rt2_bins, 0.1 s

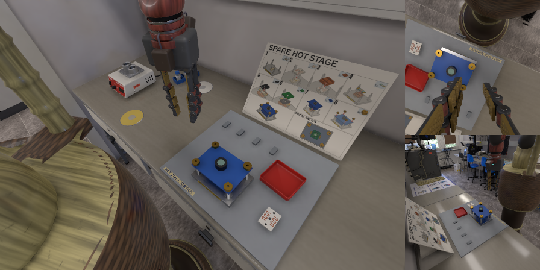R 168 343 310, 0 0 -100, -100 8 0, 38. Base. Camera 335 0 615, -25 64 -73, 96 25 -10

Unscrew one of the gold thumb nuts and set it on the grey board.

0 128 128 126 128 128 128 182 128 128 128
